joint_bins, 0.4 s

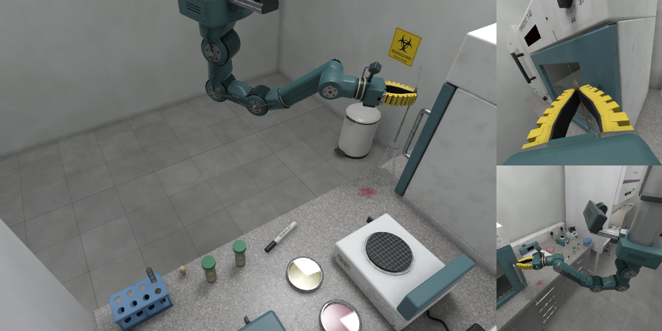R joints -24 -5 73 63 14 -44 -11, 581 233 1237, 83 55 -4, 55 -83 0, 0. Torso joints 315. Base. Camera 853 -634 1739, -54 47 -70, 67 74 -2

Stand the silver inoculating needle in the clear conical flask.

128 116 117 132 134 145 121 0 128 128 128 128
